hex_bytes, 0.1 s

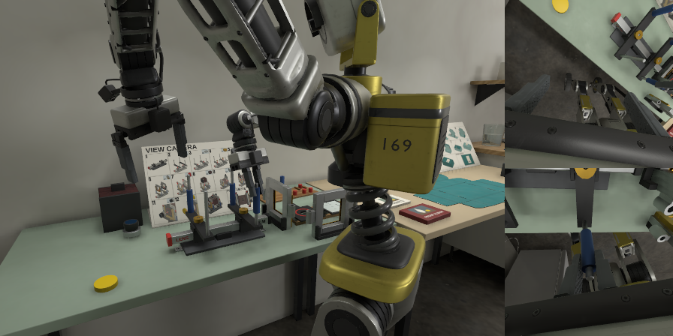R 10 272 802, 23 94 -26, 76 0 66, 19. L -186 128 559, 3 97 26, 59 -23 77, 110. Base. Camera 450, 0 24 97, 100 1 0

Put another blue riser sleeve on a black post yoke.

82F7FF87E800800800FFB800800800800800800000800800800
